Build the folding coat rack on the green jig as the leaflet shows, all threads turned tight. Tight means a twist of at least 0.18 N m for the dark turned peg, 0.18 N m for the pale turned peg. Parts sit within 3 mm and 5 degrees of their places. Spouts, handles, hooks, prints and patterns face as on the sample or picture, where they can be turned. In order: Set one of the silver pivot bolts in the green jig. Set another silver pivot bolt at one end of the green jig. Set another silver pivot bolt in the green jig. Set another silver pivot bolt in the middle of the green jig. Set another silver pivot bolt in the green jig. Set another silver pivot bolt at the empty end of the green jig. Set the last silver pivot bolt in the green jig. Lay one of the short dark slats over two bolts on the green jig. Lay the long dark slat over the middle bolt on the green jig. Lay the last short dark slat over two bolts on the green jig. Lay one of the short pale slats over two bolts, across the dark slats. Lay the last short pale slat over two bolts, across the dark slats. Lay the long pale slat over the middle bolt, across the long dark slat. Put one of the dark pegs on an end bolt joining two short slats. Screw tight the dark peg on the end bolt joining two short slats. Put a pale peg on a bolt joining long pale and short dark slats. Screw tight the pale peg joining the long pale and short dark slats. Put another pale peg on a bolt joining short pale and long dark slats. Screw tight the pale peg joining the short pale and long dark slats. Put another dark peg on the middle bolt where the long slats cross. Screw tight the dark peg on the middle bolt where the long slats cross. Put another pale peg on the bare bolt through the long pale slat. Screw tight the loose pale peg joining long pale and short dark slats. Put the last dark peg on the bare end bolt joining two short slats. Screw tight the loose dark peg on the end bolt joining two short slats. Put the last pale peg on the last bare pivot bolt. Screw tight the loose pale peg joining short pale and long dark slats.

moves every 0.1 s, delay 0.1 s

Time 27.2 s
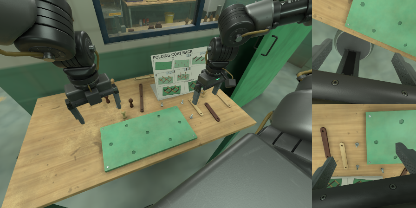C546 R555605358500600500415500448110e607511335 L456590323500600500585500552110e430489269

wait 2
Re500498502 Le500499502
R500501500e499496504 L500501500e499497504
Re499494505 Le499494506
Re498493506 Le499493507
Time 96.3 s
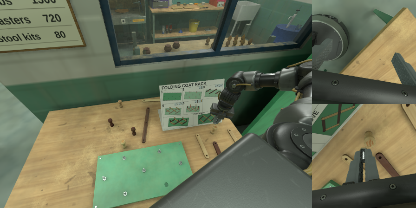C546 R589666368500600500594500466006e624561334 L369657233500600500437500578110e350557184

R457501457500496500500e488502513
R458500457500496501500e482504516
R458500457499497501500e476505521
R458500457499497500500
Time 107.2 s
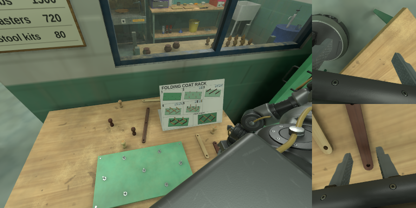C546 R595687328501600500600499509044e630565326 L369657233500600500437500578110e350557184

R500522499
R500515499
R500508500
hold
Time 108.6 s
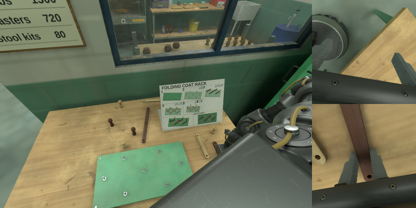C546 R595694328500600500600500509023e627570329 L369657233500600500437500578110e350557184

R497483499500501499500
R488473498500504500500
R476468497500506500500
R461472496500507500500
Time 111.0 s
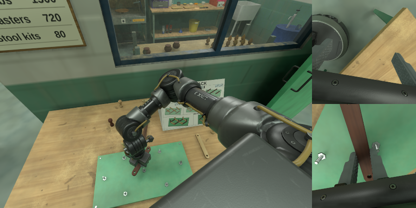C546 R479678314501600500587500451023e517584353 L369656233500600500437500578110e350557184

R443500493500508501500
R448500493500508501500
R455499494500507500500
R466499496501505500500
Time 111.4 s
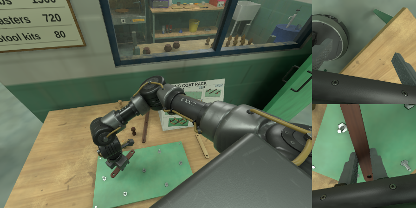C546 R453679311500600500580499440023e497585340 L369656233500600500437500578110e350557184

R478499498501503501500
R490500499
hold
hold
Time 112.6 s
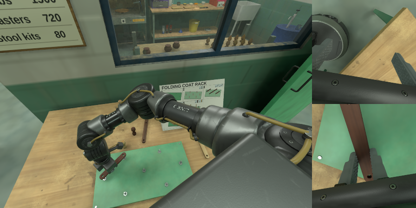C546 R445682310501600499577499437023e493587335 L369656233500600500437500578110e350557184

R500503500
hold
R500502500
hold
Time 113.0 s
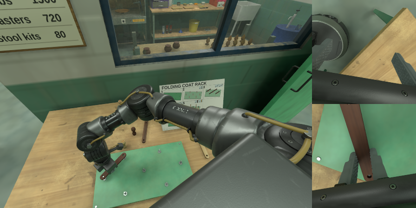C546 R445683310501600501577499437023e492587335 L369656233500600500437500578110e350557184

hold
R500496499
R500491500
R500488501
R501489500e499490503
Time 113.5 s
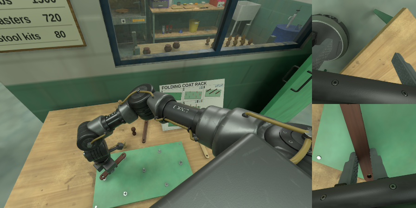C546 R445681310500600500577499437023e493586335 L369656233500600500437500578110e350557184

hold
R500497500
hold
hold
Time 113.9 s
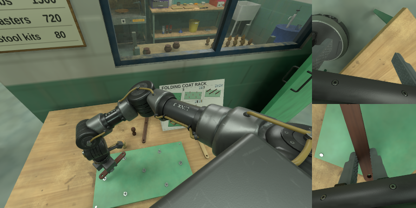C546 R445679310501600499577499437023e493584336 L369657233500600500437500578110e350557184

hold
R500505499
R500509498501500501500
R500509498
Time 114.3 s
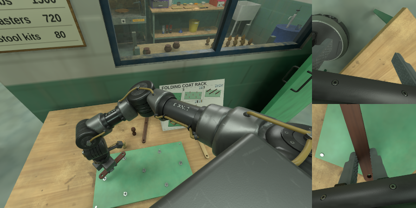C546 R445680310501600500577499437023e492585335 L369657233500600500437500578110e350557184

R500507499
R500506500
R500506500
hold
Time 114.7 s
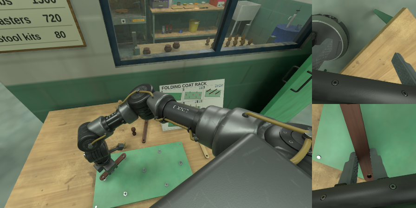C546 R445683310500600500577500436023e493587335 L369657233500600500437500578110e350557184

hold
R500500500
hold
hold
R500504500
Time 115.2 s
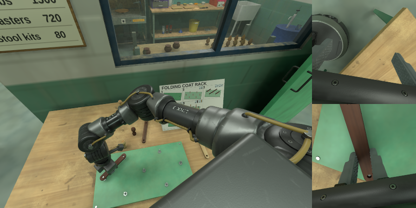C546 R445684310500600500577500437023e493587335 L369657233500600500437500578110e350557184

R500509500
R501512500
R501512500
R500509500
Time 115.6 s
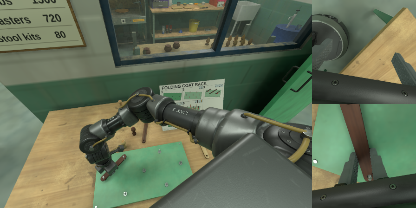C546 R445687310500600500577500437023e493589334 L369657233500600500437500578110e350557184

R500506500
R500503500
hold
hold
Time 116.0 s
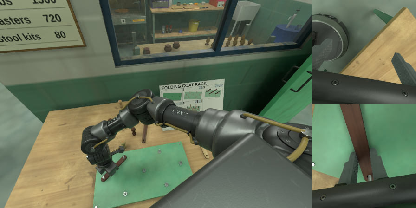C546 R444689310499600500577501436023e493591333 L369657233500600500437500578110e350557184

R500500500500500500500
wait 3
R500500500500500500513
hold
hold
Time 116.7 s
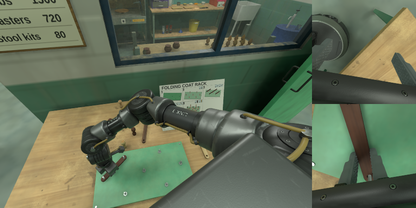C546 R444689310499600500577501437023e493591333 L369657233500600500437500578110e350557184

hold
hold
hold
R501497500500500500508
R501490500500499499500
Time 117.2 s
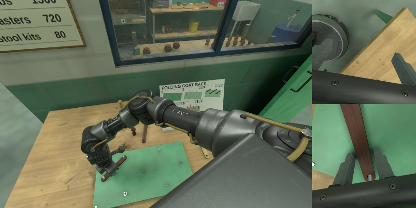C546 R444689310499600500577501437044e493591333 L369657233500600500437500578110e350557184

R503481504500497499500
R506470512500495500500
R513466523500492500500
R519471537500491500500
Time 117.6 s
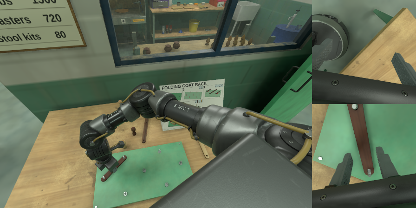C546 R446680313500600500581500441044e494586337 L369657233500600500437500578110e351557184

R524480546500490500500
R526489551500489500500
R527495552500489500500
R528499553500490499500e532486521
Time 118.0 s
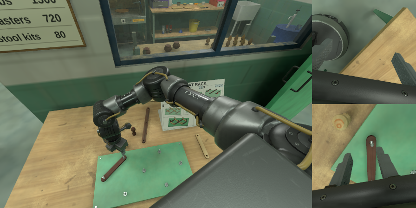C546 R457673334500600500589500455044e509576350 L369657233500600500437500578110e350557184

R527499553500490500500e528487518
R527500552500489500500e527490515
R528500552500489500500e526491513
R528501553500489500500
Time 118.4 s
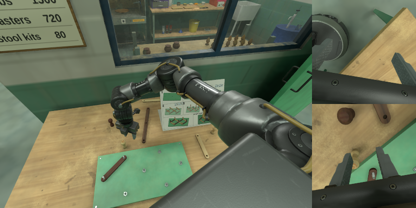C546 R467673353500600500595500467044e518573356 L369657233500600500437500578110e350558184

R527501553501490500500
R527503553501490500500
R526506550500490500500
R524510545500490500500
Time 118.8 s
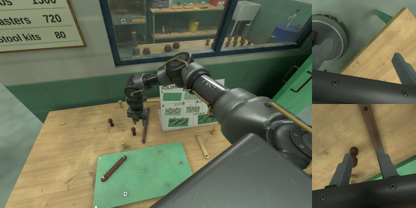C546 R478674375500600500598500482044e526570360 L369657233500600500437500578110e350558184

R519513536500492500500
R512515523501494500500
R505513510501496500500
R501507502
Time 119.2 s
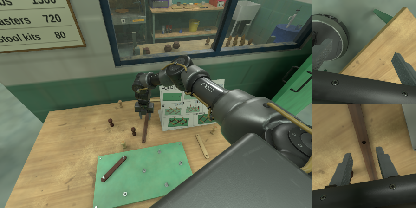C546 R485679387500600500600500492044e527574359 L369657233500600500437500578110e350558184

hold
hold
R501500500
hold
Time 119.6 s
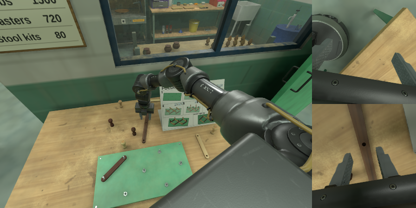C546 R485680388500600500600500493044e527575359 L369657233500600500437500578110e350558184

hold
hold
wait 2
R500505500
R500511499
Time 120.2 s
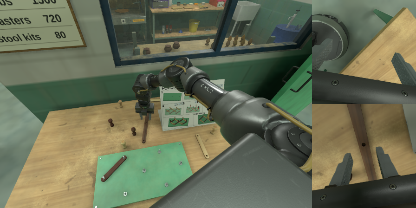C546 R485681388500600500600500493044e527576359 L369657233500600500437500578110e350558184

R500519499
R500523499
R500523500
R500520500500499500500
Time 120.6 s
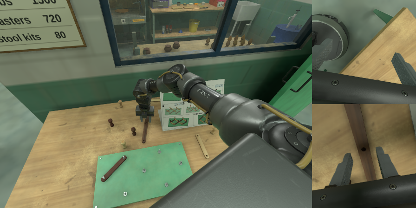C546 R485689387500600500600500493044e523582356 L369657233500600500437500578110e350558184

R500515500
R500511500
hold
R500502500
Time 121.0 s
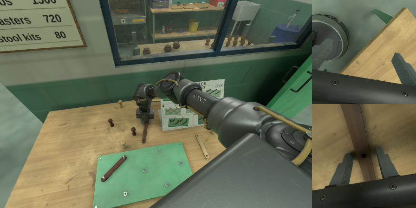C546 R486694388500600500600500494044e521586353 L369657233500600500437500578110e350558184

hold
R500500500500500500460
R500500500500500500460
R500500500500500500460
R500500500500500500470
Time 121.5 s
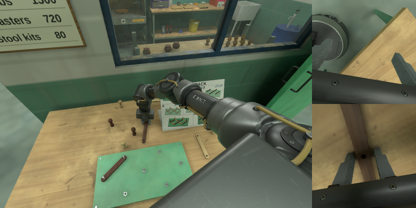C546 R485694388500600500600500494029e521587353 L369657233500600500437500578110e350558184

hold
hold
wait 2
R500492499500501500500
R500483497500503500500
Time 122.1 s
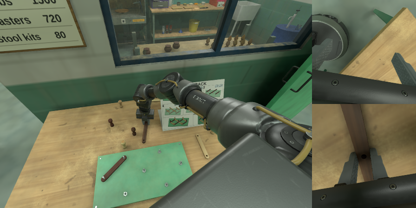C546 R485694388500600500600500494023e521587353 L369657233500600500437500578110e350558184

R501473489500506500500
R501469476499509500500e526471516
R501471462500510500500e525474515
R501479450500511500500
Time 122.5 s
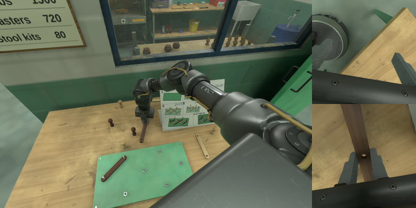C546 R485682379500600500598500482023e531575360 L369657233500600500437500578110e350557184

R501488444499512500500
R502494442499512500500
R502499441499512500500
R501500442499512500500
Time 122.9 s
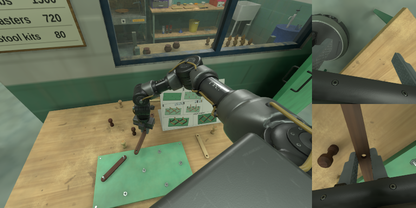C546 R486678358500600501595500468023e536575361 L369657233500600500437500578110e350557184

R501500443499512500500e492509496
R501500442500512500500
R501500440500512499500
R501500443499512499500
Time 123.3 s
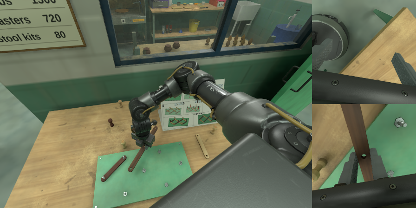C546 R486679334500600501588501452023e534579360 L369657233500600500437500578110e350557184

R501500448499511500500
R501500455500510500500
R501500466500508500500e479508490
R501500477500505500500e482500493
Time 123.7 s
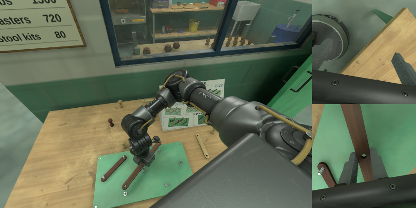C546 R486679314500600500580500439023e525585355 L369657233500600500437500578110e350557184

R501500489e490497497
Re496497499
hold
hold
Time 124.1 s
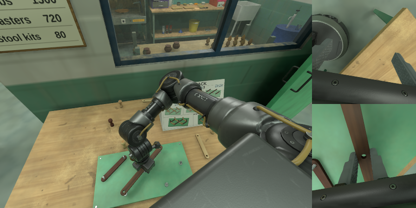C546 R487679310500600500578500437023e520585354 L369657233500600500437500578110e350558184

hold
R499504500499500500500
R498509500
R499510501
